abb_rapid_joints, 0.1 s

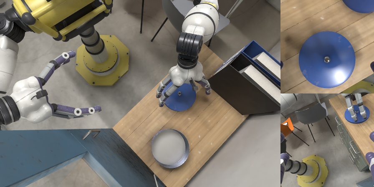R joints 87 46 -37 106 -56 90 -89, 549 -182 1209, -1 78 -62, 96 -18 -23, 202, tips 29 -117 235, 29 116 235, -29 116 235, -29 -116 235. L joints 86 34 -60 100 -107 98 -52, 813 205 948, 41 -15 -90, -36 -93 0, 202, tips 29 129 227, 29 -128 227, -29 -128 227, -29 128 228. Torso joints 435. Camera 827 -83 1926, -15 10 -98, 58 82 0
T_ROB_R: MoveAbsJ [87.5,46.1,-37.1,106.2,-55.7,90.0,-88.9], vmax, fine, tool0;
T_ROB_R: g_MoveTo 201.7;
T_ROB_R: Set_thumb [29.5,-116.6,234.6];
T_ROB_R: Set_index [29.5,116.4,234.7];
T_ROB_R: Set_middle [-29.5,116.4,234.7];
T_ROB_R: Set_ring [-29.5,-116.4,234.7];
T_ROB_L: MoveAbsJ [86.1,34.4,-60.0,99.8,-107.1,98.0,-52.0], vmax, fine, tool0;
T_ROB_L: g_MoveTo 201.7;
T_ROB_L: Set_thumb [29.5,128.8,227.4];
T_ROB_L: Set_index [29.5,-128.0,227.4];
T_ROB_L: Set_middle [-29.5,-128.5,227.4];
T_ROB_L: Set_ring [-29.5,127.7,227.6];
Set_torso [435.3];

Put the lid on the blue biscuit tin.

T_ROB_R: MoveAbsJ [87.5,46.1,-37.1,106.2,-55.7,90.1,-88.9], vmax, fine, tool0;
T_ROB_L: MoveAbsJ [85.9,34.2,-60.1,99.4,-106.9,98.0,-52.2], vmax, fine, tool0;
T_ROB_L: Set_thumb [29.5,129.5,227.0];
T_ROB_L: Set_index [29.5,-128.1,227.3];
T_ROB_L: Set_middle [-29.5,-128.4,227.8];
T_ROB_L: Set_ring [-29.5,128.2,227.4];
